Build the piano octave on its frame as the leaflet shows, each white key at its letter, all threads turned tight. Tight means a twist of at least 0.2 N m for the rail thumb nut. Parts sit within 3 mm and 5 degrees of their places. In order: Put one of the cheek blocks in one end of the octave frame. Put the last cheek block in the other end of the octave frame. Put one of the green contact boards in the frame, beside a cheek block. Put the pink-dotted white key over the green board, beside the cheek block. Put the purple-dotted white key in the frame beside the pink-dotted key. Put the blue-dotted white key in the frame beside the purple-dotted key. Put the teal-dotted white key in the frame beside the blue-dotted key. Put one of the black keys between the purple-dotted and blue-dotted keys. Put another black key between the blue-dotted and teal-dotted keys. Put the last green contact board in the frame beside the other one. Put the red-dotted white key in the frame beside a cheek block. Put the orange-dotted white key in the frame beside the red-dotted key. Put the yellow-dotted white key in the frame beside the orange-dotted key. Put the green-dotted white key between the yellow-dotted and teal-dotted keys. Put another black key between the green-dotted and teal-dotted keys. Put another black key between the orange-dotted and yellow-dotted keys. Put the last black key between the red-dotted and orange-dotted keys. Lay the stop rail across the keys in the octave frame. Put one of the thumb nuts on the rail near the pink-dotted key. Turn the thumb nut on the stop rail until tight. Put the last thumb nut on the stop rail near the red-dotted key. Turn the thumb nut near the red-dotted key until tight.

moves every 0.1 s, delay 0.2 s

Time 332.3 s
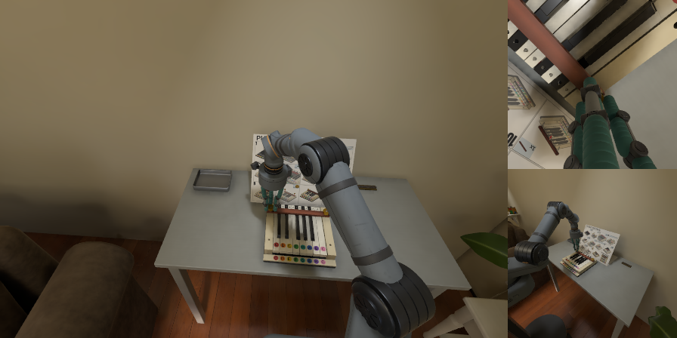C541 R520677401500600501485501401025e540578352

R501500501501553501500
R501500501501534500500
R500500501500512500510
R500500501500502500506
hold
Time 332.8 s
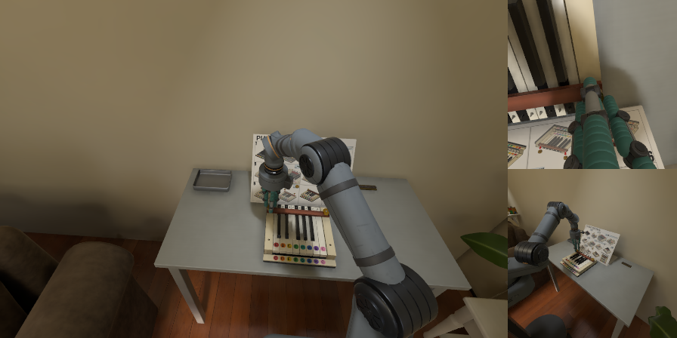C541 R520677402500600502411501454025e541578351

hold
R500500500500495500500
R500500500500475500500
R500500500500454499500
R500500500500445499500
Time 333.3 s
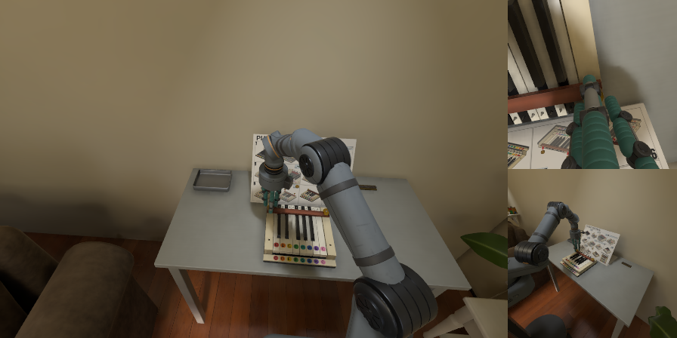C541 R520677402500600502412501453031e541579351

R500500500500443500500
R500500499500442500500
R500500499500442499500
R500500500500443499500e501503499
R500500501500443500500
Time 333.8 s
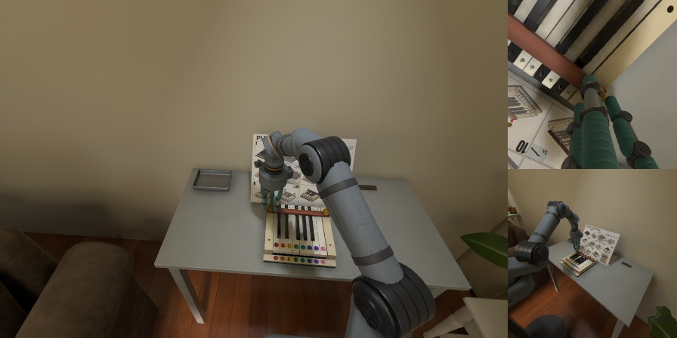C541 R520677402500600502491502400031e540578351

R501500500499443500500
R500500500500443499500
R499500500500442499500
R499500499500442500500
R501500500500443500500
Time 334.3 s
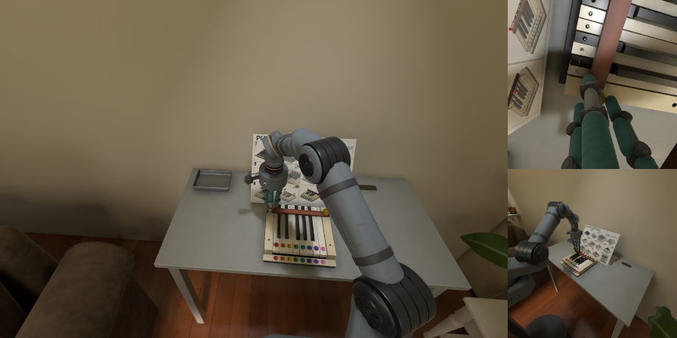C541 R520677402500600502584501445031e540578351

R501500500500443499500
R500500500500442499500
R499500500499442499500e500503500
R500500500499443499500
R501500500500443500500
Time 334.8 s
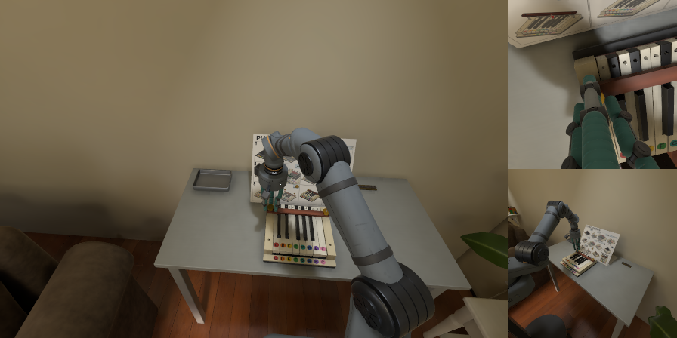C541 R520677402500600502587499550031e540577351

R500500500500443500500
R500500500500443499500
R499500500500443499500
R500500500500442499500
R500500500500442500500
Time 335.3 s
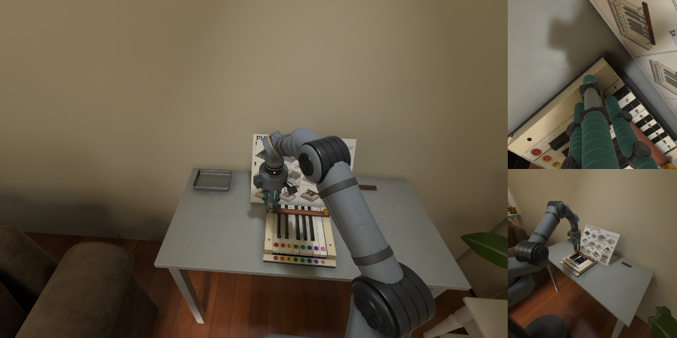C541 R520677402500600502496498600031e540578352

R500500500500447500500
R500500500500467499500
R500500500500488499482
hold
hold
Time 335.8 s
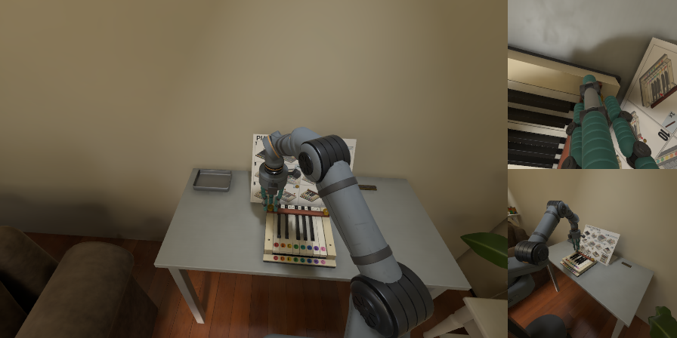C541 R520677402500600502417499556031e540577352

hold
hold
hold
hold
hold
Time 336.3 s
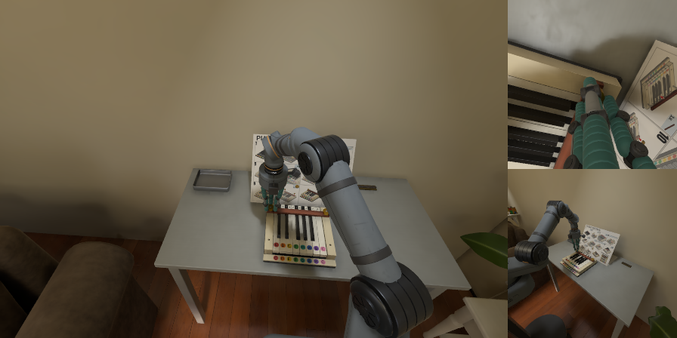C541 R520677401500600501416499554025e540577352

hold
hold
R499500502500523500500e501504500
R499500502500545501500
R500500502501553501500
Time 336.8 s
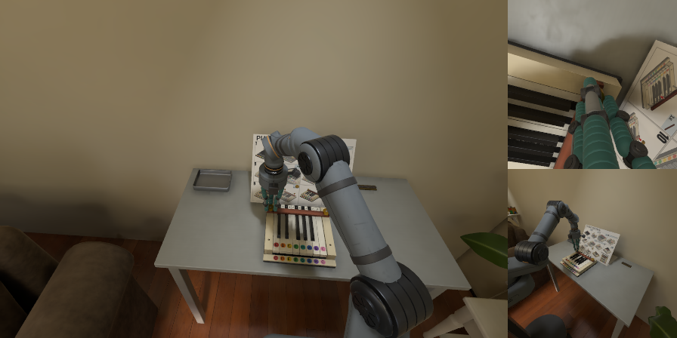C541 R520678401500600501419499558024e540577352

R500500502501554501500
R500500502501554501500
R500500502501554501500
R500500502501554501500
R500500502501554501500e502503500
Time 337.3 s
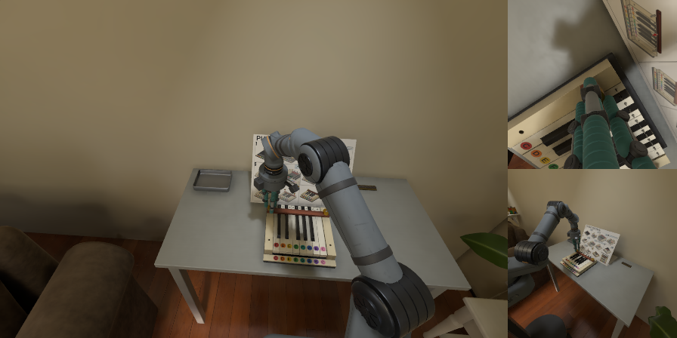C541 R520678401500600501504499600024e540578352

R500500502501554501500
R500500502501554501500
R500500502501553501500
R500500502501553501500
R501500502501553501500
